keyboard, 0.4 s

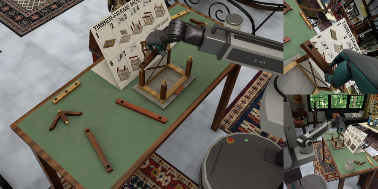R 67 977 1041, 16 96 23, -83 0 55, 3, tips 15 30 121, 15 65 122, 7 32 71, -8 28 64, -17 31 57. Base. Camera 1188, 0 78 63, 100 0 0

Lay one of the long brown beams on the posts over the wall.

> d14 f4 w32 i1 e6 x3
